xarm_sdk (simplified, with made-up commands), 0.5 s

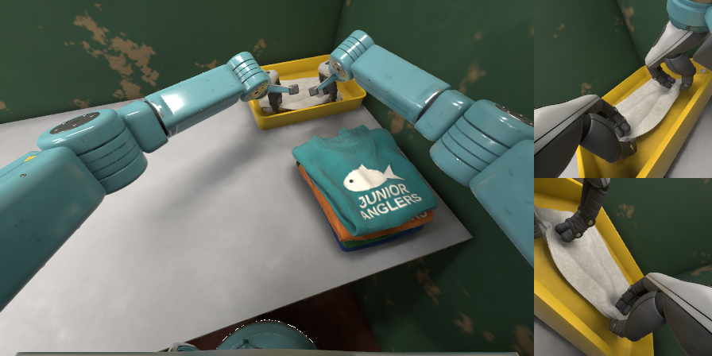R 769 -183 28, 14 -27 -95, 97 21 8, 19, tips 15 29 124, 21 64 125, 4 63 125. L 727 -28 26, 14 -27 -95, -99 3 -15, 19, tips 15 -29 124, 21 -64 125, 4 -64 126. Base. Head 0 56. Camera 186 0 460, 56 0 -83, 0 -100 0
right.set_servo_cartesian([769.5, -182.9, 27.9, 175.0, 16.9, 101.0])
right.set_gripper_position(170)
right.move_thumb(15.2, 29.4, 124.2)
right.move_index(21.1, 63.9, 125.1)
right.move_middle(4.2, 63.4, 125.2)
left.set_servo_cartesian([727.0, -28.3, 26.5, -171.0, -15.0, -93.8])
left.set_gripper_position(173)
left.move_thumb(15.1, -29.5, 124.4)
left.move_index(21.3, -63.7, 125.2)
left.move_middle(4.2, -64.3, 125.6)
base.move(0.0, 0.0, 0.0)
head.move(0.0, 56.1)

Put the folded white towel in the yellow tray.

right.set_servo_cartesian([759.6, -185.8, 31.1, 181.2, 17.5, 100.7])
right.move_thumb(15.1, 29.5, 124.2)
right.move_index(21.0, 64.4, 125.5)
right.move_middle(4.1, 63.3, 125.2)
left.set_servo_cartesian([715.6, -32.8, 31.0, -176.6, -16.9, -94.1])
left.move_thumb(15.1, -29.6, 124.4)
left.move_index(21.3, -63.7, 125.3)
left.move_middle(4.1, -63.6, 125.6)
base.move(-0.1, 0.2, 0.0)
